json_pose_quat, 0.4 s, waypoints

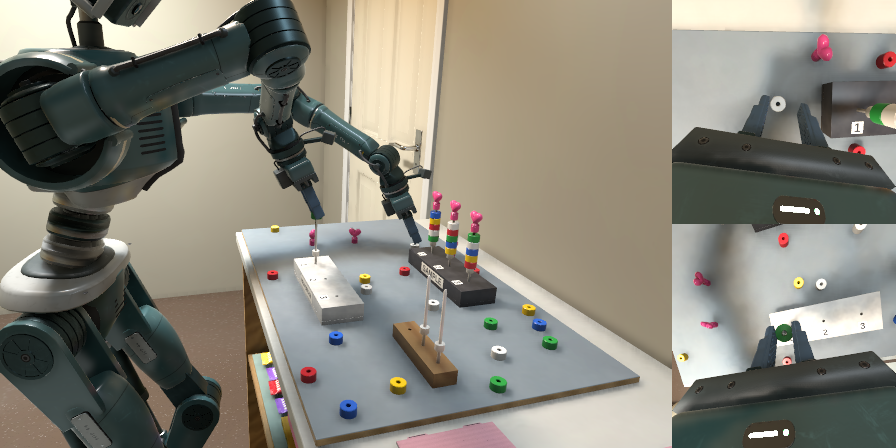R 413 76 169, 41 10 -91, 22 -97 -1, 22. L 670 242 55, 42 -1 -91, -3 -100 -1, 40. Base. Camera 367 -906 460, 8 95 -31, 100 -8 2
{"right": {"position": [0.413, 0.076, 0.169], "rotation": [0.029, -0.970, -0.109, -0.214], "gripper": 0.022}, "left": {"position": [0.670, 0.242, 0.055], "rotation": [0.001, 0.976, -0.015, 0.215], "gripper": 0.040}, "base": [0.000, 0.000, 0.000]}

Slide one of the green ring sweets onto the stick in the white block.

{"right": {"position": [0.412, 0.076, 0.113], "rotation": [0.028, -0.970, -0.109, -0.214], "gripper": 0.020}, "left": {"position": [0.675, 0.249, 0.043], "rotation": [-0.028, 0.970, 0.112, 0.213]}}
